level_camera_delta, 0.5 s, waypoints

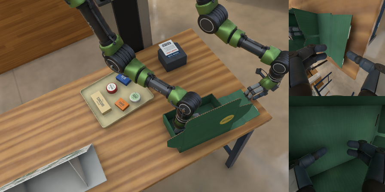R 106 1126 524, 36 92 15, 85 -39 36, 44, tips 0 -31 129, 12 31 131, -12 31 131. L 386 1098 644, -62 74 -26, 68 68 29, 44, tips 0 31 129, 12 -30 130, -12 -31 131. Base. Camera 1141, -9 84 53, 99 10 0

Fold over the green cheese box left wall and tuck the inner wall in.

R497512501501500498516t500479505i500500500m500500500 L464519484500500499499t500500500i500500500m500500501 B500500500
